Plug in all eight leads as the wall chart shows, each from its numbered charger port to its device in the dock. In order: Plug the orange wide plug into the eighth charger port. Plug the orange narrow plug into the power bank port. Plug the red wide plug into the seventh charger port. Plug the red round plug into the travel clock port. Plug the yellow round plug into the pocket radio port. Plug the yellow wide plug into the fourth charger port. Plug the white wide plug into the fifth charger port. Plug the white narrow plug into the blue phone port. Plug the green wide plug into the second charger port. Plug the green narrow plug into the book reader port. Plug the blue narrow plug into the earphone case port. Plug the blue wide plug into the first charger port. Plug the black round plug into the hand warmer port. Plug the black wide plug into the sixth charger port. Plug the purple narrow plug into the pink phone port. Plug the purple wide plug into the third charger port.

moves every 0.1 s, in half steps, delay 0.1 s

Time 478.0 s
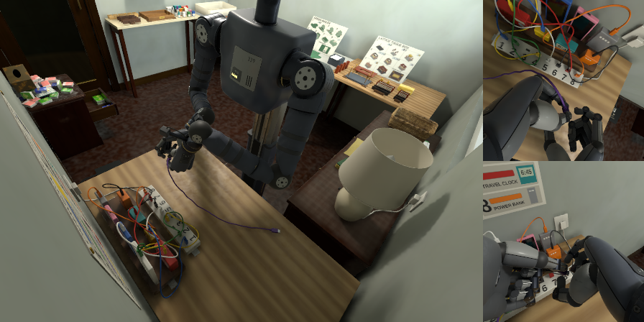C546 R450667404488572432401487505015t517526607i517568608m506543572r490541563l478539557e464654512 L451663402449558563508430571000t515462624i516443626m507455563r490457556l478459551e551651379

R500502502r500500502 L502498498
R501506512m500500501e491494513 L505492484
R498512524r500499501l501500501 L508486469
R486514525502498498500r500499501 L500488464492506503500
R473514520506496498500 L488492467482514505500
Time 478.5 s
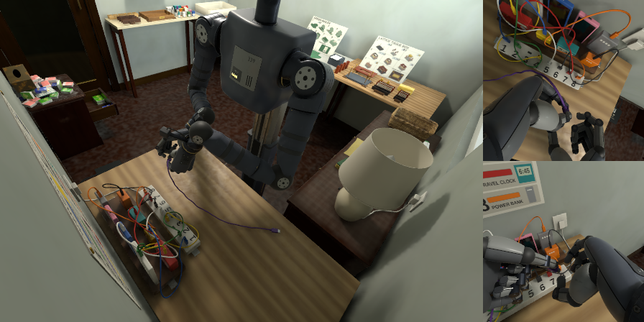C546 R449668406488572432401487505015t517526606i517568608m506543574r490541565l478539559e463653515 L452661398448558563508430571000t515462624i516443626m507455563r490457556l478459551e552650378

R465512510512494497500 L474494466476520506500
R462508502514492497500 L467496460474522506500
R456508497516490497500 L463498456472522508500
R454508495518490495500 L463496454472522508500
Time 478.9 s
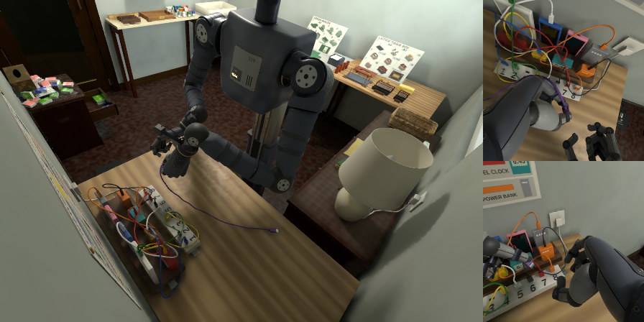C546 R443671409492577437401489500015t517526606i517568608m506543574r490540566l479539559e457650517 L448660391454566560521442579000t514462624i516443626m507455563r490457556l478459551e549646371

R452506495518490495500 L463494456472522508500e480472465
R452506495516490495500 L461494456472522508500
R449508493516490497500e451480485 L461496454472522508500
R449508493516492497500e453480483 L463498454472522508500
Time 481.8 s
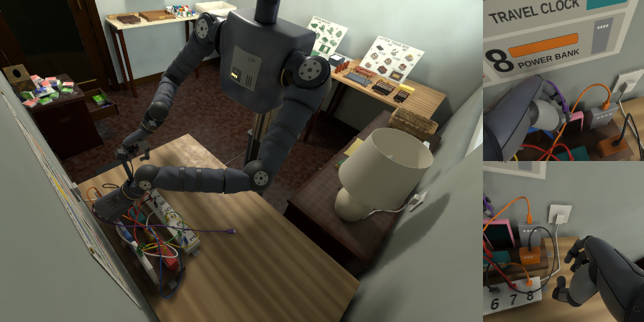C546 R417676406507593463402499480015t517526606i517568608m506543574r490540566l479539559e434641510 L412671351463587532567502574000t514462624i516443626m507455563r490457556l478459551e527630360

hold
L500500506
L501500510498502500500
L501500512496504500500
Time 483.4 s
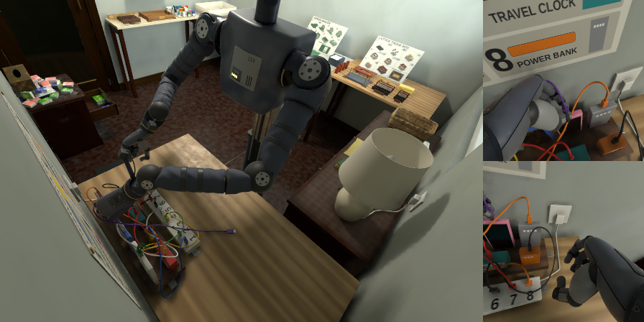C546 R417676406507593463402499480015t517526606i517568608m506543574r490540566l479539559e434641510 L413671352463587532569503572000t514462624i516443626m507455563r490457556l478459551e528630360

L502508500
L500508502
L502510502
L502512500
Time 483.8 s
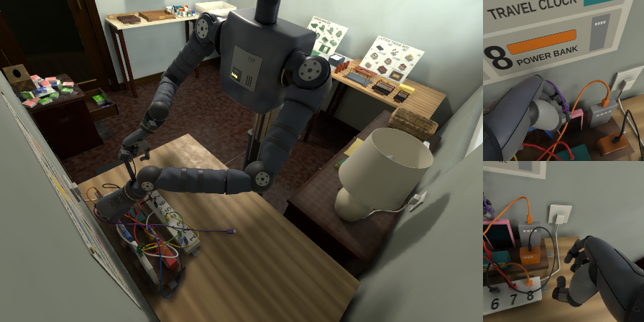C546 R417676406507593463402499480015t517526606i517568608m506543574r490540566l479539559e434641510 L413672352463587532569503572000t514462624i517443626m507455563r490457556l478459551e528630360

hold
hold
hold
hold
hold
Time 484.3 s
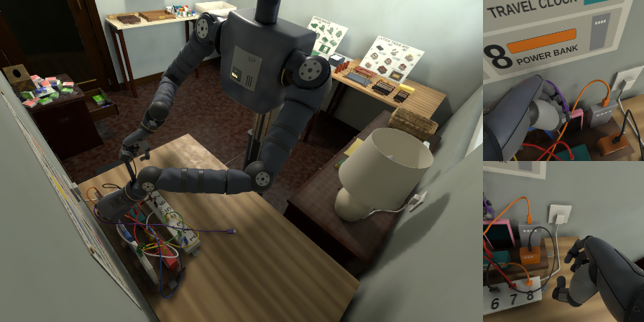C546 R417676406507593463402499480015t517526606i517568608m506543574r490540566l479539559e434641510 L413672352462587532569504572000t515462624i517443626m507455563r490457556l478459551e529631360

hold
hold
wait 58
Lt502483494i502517493
L502512502t502480492i503520491
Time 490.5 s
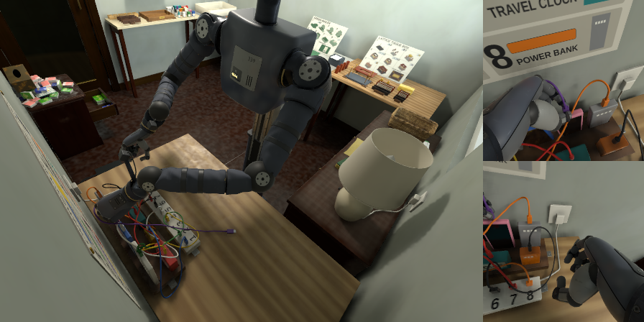C546 R417676406507593463402499480015t517526606i517568608m506543574r490540566l479539559e434641510 L413672352462587531569504572000t515462624i517443626m507455563r490457556l478459551e529631360

L502514502t503479492
L504516502
L504518502
L504518500
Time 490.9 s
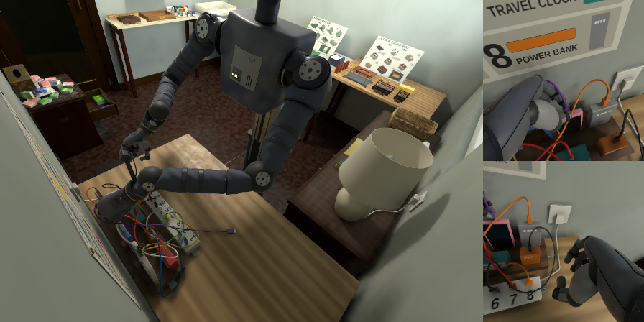C546 R417676406507593463402499480015t517526606i517568608m506543574r490540566l479539559e434641510 L413673352462587531569504572000t515461624i517443625m507455563r490457556l478459551e529631360

L504520500
hold
hold
hold
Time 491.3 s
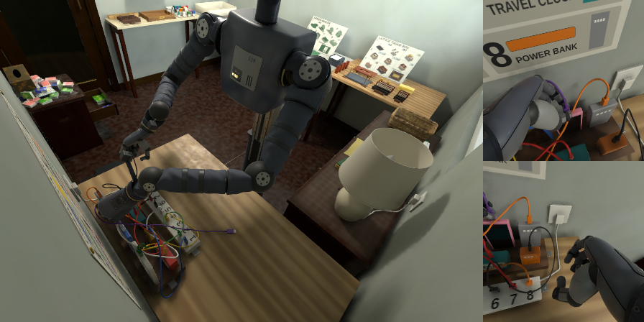C546 R417676406507593463402499480015t517526606i517568608m506543574r490540566l479539559e434641510 L413673352462587531569504572000t515461624i518443625m507455563r490457556l478459551e529631360

L504520498t502478491i502522490
L506524498i503523490
L506526498t502478490
L506528498
L506530498
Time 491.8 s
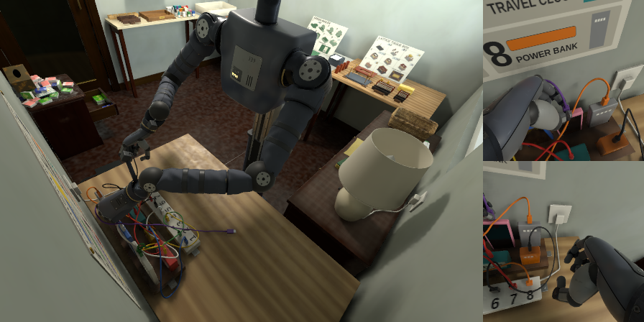C546 R417675406507593463402499480015t517526606i517568608m506543574r490540566l479539559e434641510 L413673352461587531569505572000t516461624i516443625m507455563r490457556l478459551e529631360

L506530498
L506530498
hold
hold
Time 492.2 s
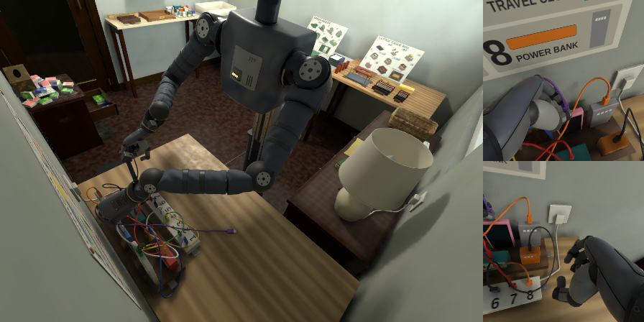C546 R417675407507593463402499480015t517526606i517568608m506543574r490540566l479539559e434641510 L413674352461587531569505572000t517460623i516442626m507455563r490457556l478459551e529631361

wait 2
L506528500t501476489i505527487
L506528502t501474487i506530485
L506530502502492494500t501473487
L506530500502490494500
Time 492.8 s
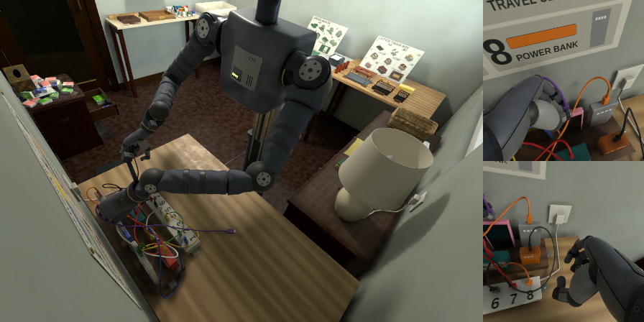C546 R417675406507593463402499480015t517526606i517568608m506543574r490540566l479539559e434641510 L413674352461587531569505573000t518459623i516442626m507455563r490457556l478459551e529632361

L504528500500498496500
L504528500500506496500
L504530498502512496500e499492490
L504532498502512496500e499490490
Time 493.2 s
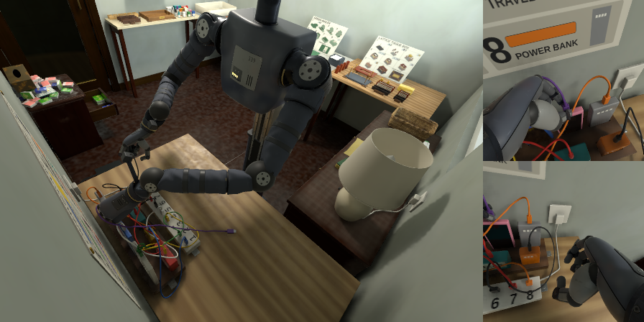C546 R417675407507593463402499480015t517526606i517568608m506543574r490540566l479539559e434641510 L413675352461587531569505572000t518459623i516442626m507455563r490457556l478459551e529632361

L506532500502502496500
L506532502502492496500
L506532502
hold
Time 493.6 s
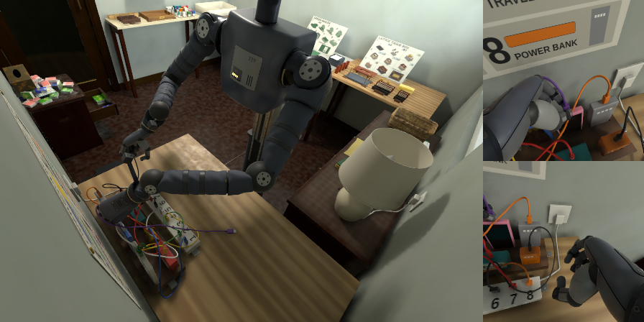C546 R417675407507593463402499480015t517526606i517568608m506543574r490540566l479539559e434641510 L413675352461587531569505572000t518459623i516442626m507455563r490457556l478459551e529631360

hold
L506532500
Lt501474487
L504522500t499484493i503520491m500500502r500501502l500500501
L502512500t497505500i500500498m500502504r500501504l500501503
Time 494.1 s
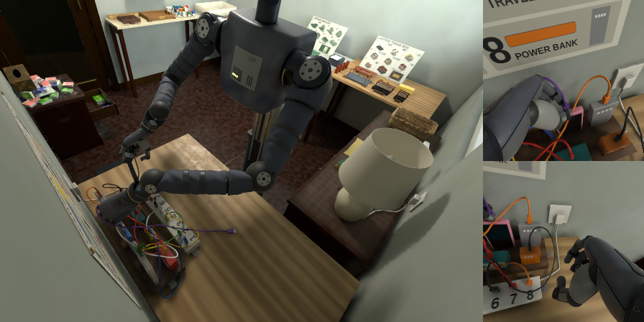C546 R417675407507593463402499480015t517526606i517568608m506543574r490540566l479539559e434641510 L413675352461587531569505572000t518459623i516442626m507455563r490457556l478459551e529631360

L500508498t497520501i499486499m499501507r500503507l500501505
L498506498t497522501i499483500r500502507l500501504
L498500500i499484501m500500503
Lt500506500i500494500m500500502l501500502
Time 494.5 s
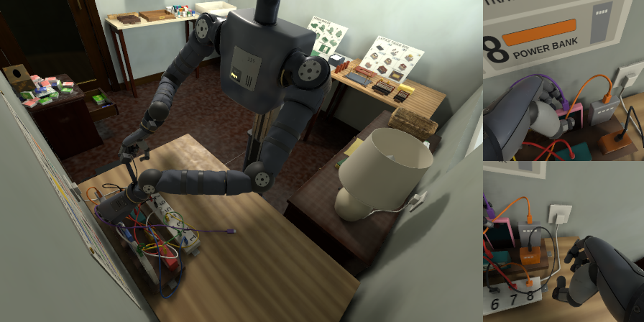C546 R417676406507593463402499480015t517526606i517568608m506543574r490540566l479539559e434641510 L413675352463588531569503572021t515478624i515428625m506456570r490460564l478460556e529631360

Li500499500m500500504r500500502
L502498500i500501500l500500502
L508484493l500500501
L517466487
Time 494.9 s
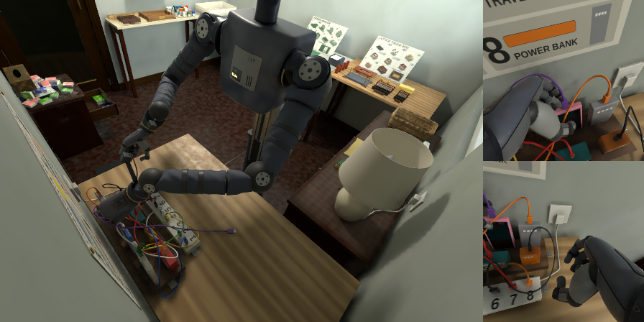C546 R417676406507593463402499480015t517526606i517568608m506543574r490540566l479539559e434641510 L413674352463587531569503572026t515481624i515425625m506456574r490460566l478460558e529631360

L527454486i500501500l501501501
L536450492
L544446495
L550446495l500500501
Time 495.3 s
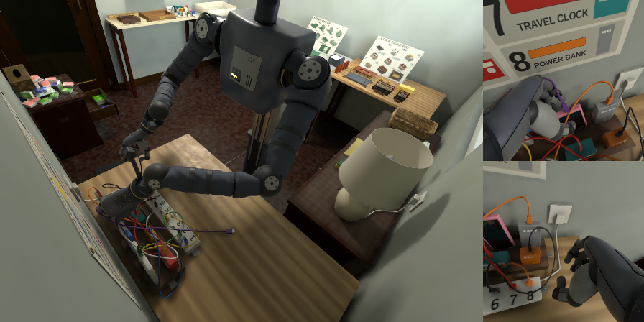C546 R417676406507593463402499480015t517526606i517568608m506543574r490540566l479539559e434641510 L420665350463587531569503572026t515481624i515425625m506456574r490460566l479461559e535630356

L544454497i500502500
L534466498e529488480
L518484499i500501500e515490487
L504496500
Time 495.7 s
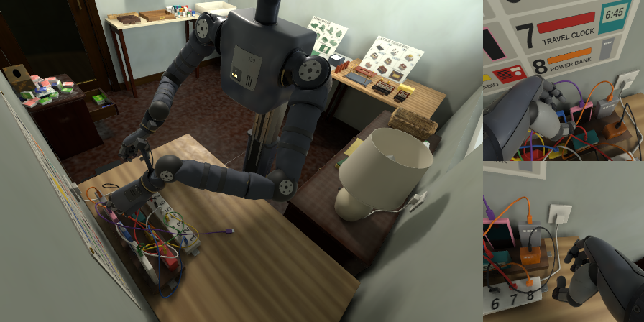C546 R417675406507593463402499480015t517526606i517568608m506543574r490540566l479539559e434641510 L428656349462587531569504573025t515481624i515426625m506456574r490460566l479461560e543628351

hold
hold
Li500499500
L502500500t500503501i500495501
Lt500512502i500485502
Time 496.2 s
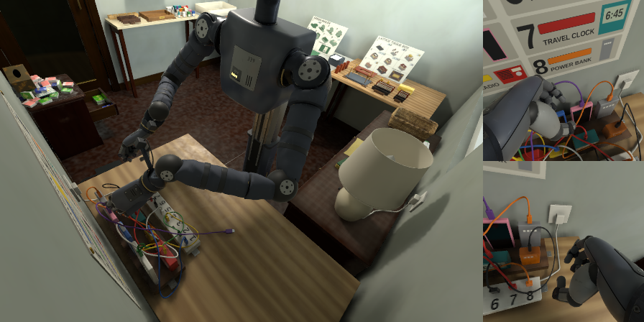C546 R417676406507593463402499480015t517526606i517568608m506543574r490540566l479539559e434641510 L428656349463587531569503572025t515481624i515426625m506456574r490460566l479461560e543628351

Lt500523500i500477500
Lt500525498i500476497
Lt500518497
hold
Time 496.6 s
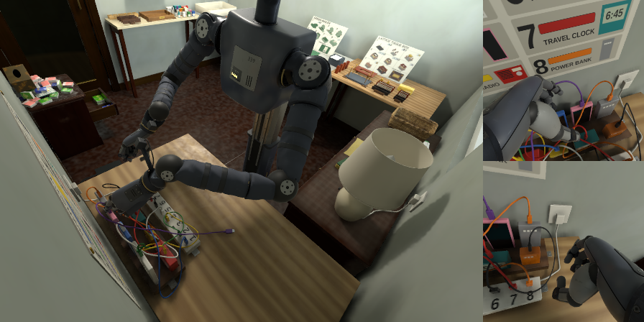C546 R417676406507593463402499480015t517526606i517568608m506543574r490540566l479539559e434641510 L428656349463587532569503572059t515503625i515401626m506456574r490460566l479461560e544628351

hold
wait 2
Rt500499501i500501502
Rt501495508i499507510
Rt501482516i497521516
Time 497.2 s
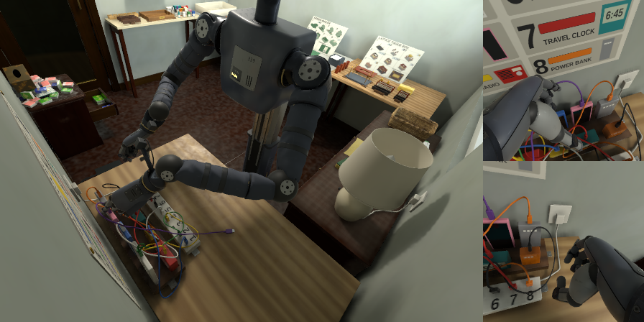C546 R417676406507593463402499480015t517526606i517568608m506543574r490540566l479539559e434641510 L428656349463587532569503572071t515512623i515395624m506456574r490460566l479461560e544628351

Rt501473516i498528513
Rt500470507i500526504
Rt498481501
Rt497491499i501507499
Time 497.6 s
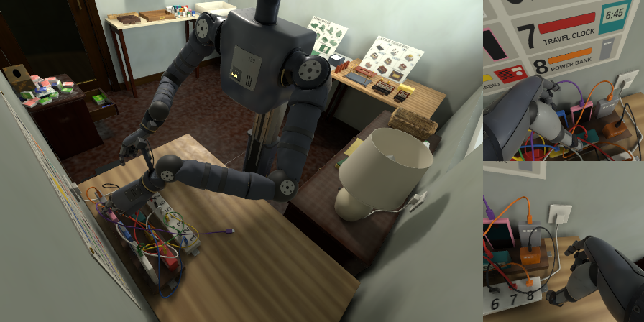C546 R417676406507593463402499480058t518498624i515599625m506544574r490540566l479539559e434641510 L428656349463587532569503572071t515512623i515395624m506456574r490460566l479461560e544628351

Rt497496499
hold
hold
Re478484499
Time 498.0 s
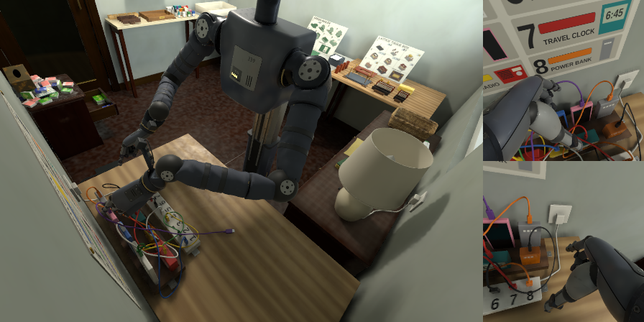C546 R417676406507593463402499480072t515488623i515606624m506544574r490540566l479539559e434641510 L428656349463587532569503572071t515512623i515395624m506456574r490460566l479461560e544628351

Re458468499
Re450458497
Re452456495
Re453456493
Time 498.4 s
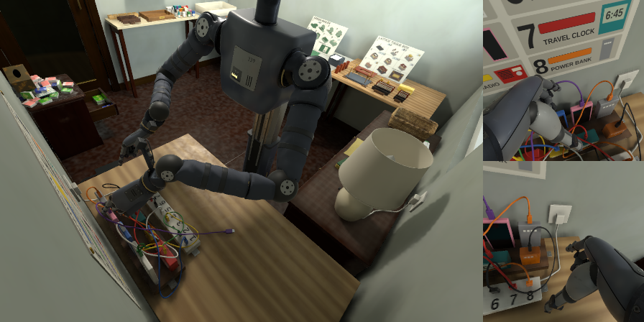C546 R417676406507593463402499480072t515487623i515606624m506544574r490540566l479539559e427635509 L428656349463587532569503572071t515512623i515395624m506456574r490460566l479461560e544628351

Re457456491
Re463460490
hold
hold
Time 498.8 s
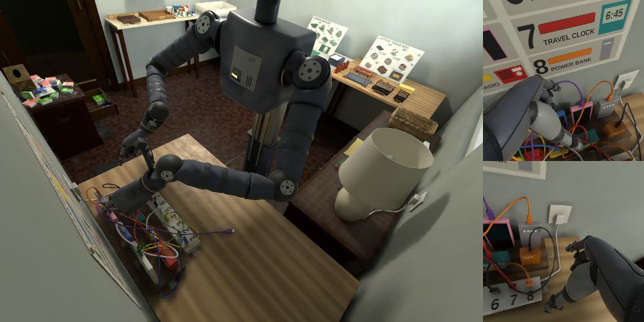C546 R417676406507593463402499480072t515487623i515606624m506544574r490540566l479539559e419626507 L428656349463587531569503572071t515512623i515395624m506456574r490460566l479461560e544628351

hold
hold
R516494493502500494500t500508502i499497501 L532506502498490494500t500492501i500503501
R529488486501502488500t500517502i499489502 L565516506497482488500t500485501i500511501
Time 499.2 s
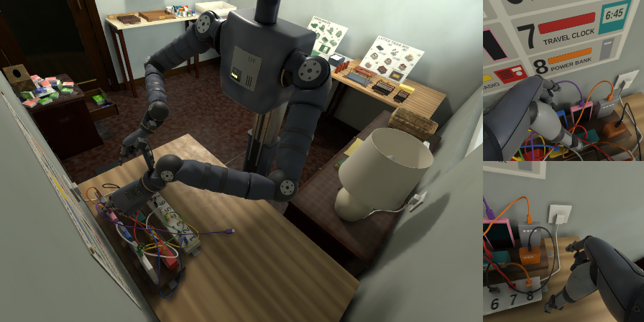C546 R417676406507593463402500480072t515488623i515606624m506544574r490540566l479539559e418625507 L429657349463588531569503573070t515511623i515395624m506456574r490460566l479461560e544628351

R543480481501502482500t500515501i500489501 L591522508495476484500t500485498i500511501
R553476479503502478500t500510499i500487500e498506470 L603522507495472482500t500488492i500512496
R557474476502502476500t500509500i500489500e500506462 L607524509493470480500t501487484i500512488
R554474474500504476500t500513500i500488500e504510462 L605526509493470480500t501490486i501513483
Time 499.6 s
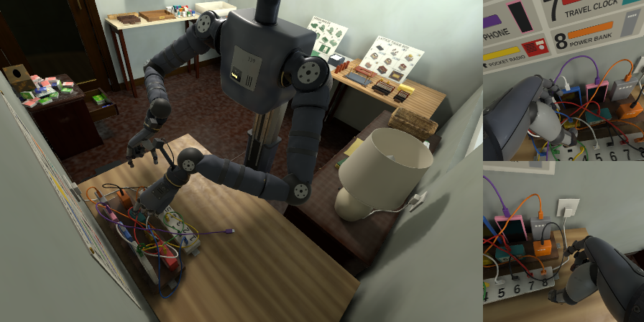C546 R427671402520591464403514482046t515505624i515590625m506544574r490540566l479539559e418627502 L448661350468592521554499584043t515492619i515412623m506456574r490460566l479461560e555632351

R554476474500504476500t500513500i500488500e506512462 L605528509495470478500t501489490i501511487
R554476474503502478500t500510500i500488500 L605528509495470478500t501489496i502510494
R556474474503502478500t500509500i500488500 L607526507493472478500t500494499i501510499e550502505
R557474476502502476500t500498500i500498500 L607528507493472480500t500498500i500505500e551500507
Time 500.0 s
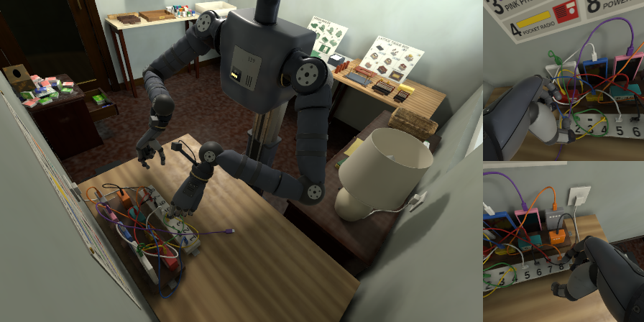C546 R439666397534587465406530485024t515520625i515575625m506544574r490540566l479539559e419629494 L471667352478597511534497594021t517477606i517427608m506456574r490460566l479461560e567634353

R557476476500504476500t501504499i501494499m500500499r500500499l500500499 L605530507495470480500i500504500e549502511
R555476476500504476500t500504500i500496500m500500501r500501500l500500501 L603536509495470480500e545504515
R555476476502502476500t500504500r500500501l500500501 L595550508495476482500t500497500
R554476474502502476500t500501500i499500500m500500501r500500501 L585568507495482486500
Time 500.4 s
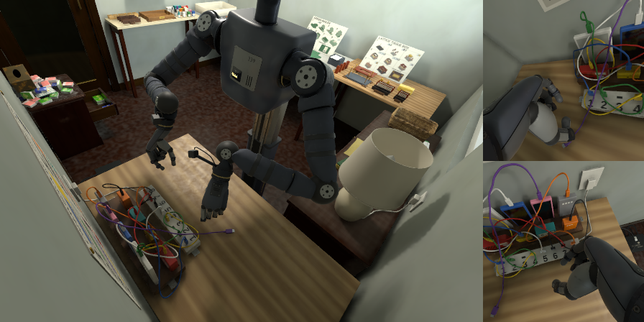C546 R452661392548580464412547488017t515524624i515568625m506543574r490541566l479539559e422632485 L493674354490599504513498599017t517477607i517432608m506456574r490460566l479461560e578634356

R556476474502504476500t500506499i500494499m500500498r500500499l500500499 L576580505497488490500t501497499i501504499m500500499r500499499l500500499
R555478476503504478500t500501500i500499500m500500499r500500499l500499500 L568586504497490492500t501498500i500501500m500500501
R549480479501502480500i500501500 L564588504497490492500t500497499i500503499m500500499e539500517
R541484483501502482500m500500501 L561584506498490494500t500499500i500499500m500500501
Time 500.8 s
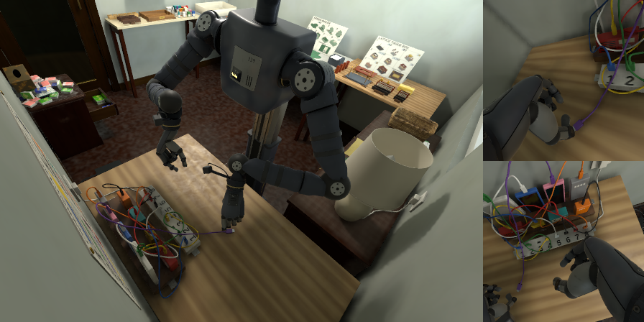C546 R464655387560572464421561491012t515527624i515566625m506543573r490540566l478539560e427635476 L509691355497600501504499600012t517473606i518434607m506456574r490459566l478461559e589635360

R529488488501502486500 L548566505500492494500r500500501
R520490493499502492500l501501500 L536548504500496496500
R510496495500500496500 L518524501
L506508500t500501500
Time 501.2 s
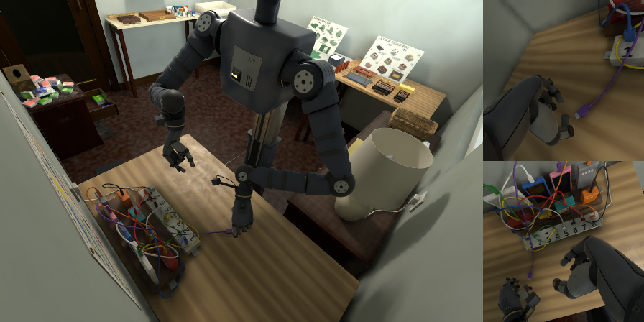C546 R470653384565567464427567492015t515526624i515568625m506543574r490540566l479539560e430637472 L519704356500600500499500600012t517472606i518434607m506456574r490460566l478461559e594635364

R500500500
hold
hold
hold
L492508505500490500500
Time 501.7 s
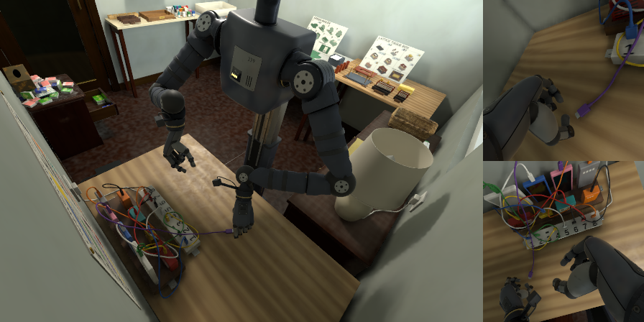C546 R470653384566566464427568492015t515526624i515568625m506543574r490540566l479539560e430637471 L519704356500600500499500600013t517473606i518434607m506456574r490460566l478461559e595635364

L485520509500480500500
L481528509500478500500
L484530507498480500500
L490530505498488500500
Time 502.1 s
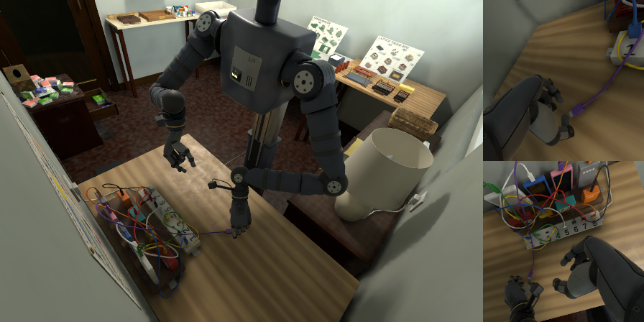C546 R470653384566566464427568492015t515526624i515568625m506543574r490540566l479539560e430637472 L516708357500600500489500599013t517473606i518434607m506456574r490460566l478461559e590640367

L498530502
L502528500e492504503
L502522502e492502501
L498512500
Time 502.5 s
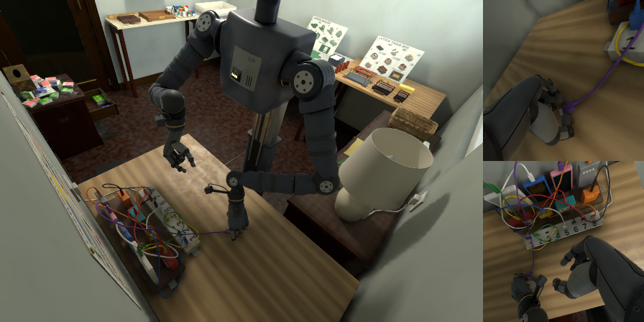C546 R470653384566566464427568492015t515526624i515568625m506543574r490540566l479539560e430637472 L515714357500600499483501599013t517473606i518434607m506456574r490460566l478461559e587643370

hold
L500500500
hold
Lt500496500i500503500
